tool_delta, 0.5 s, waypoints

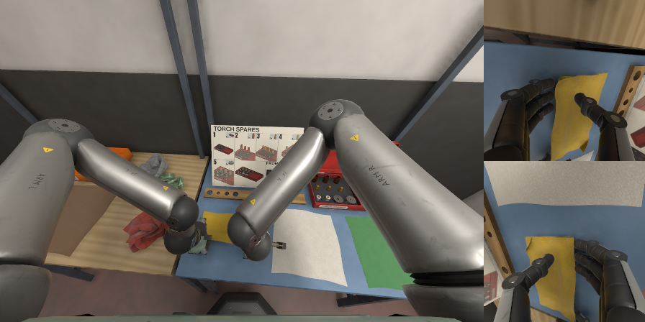R 41 635 214, 3 94 34, -7 34 -94, 32, tips 0 -26 145, 23 24 146, 0 24 147, -23 24 146. L -147 636 230, 2 94 35, 7 -35 93, 31, tips 0 25 145, 23 -24 146, 0 -24 147, -23 -23 147. Base. Head 0 45. Camera 671, 0 71 70, 100 0 0

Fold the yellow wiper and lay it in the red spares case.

R499501498485500500501t500500500i500501500m500500500r500501500 L500499497515500500501t500500500i500500500m500500500r500500500 B500500500
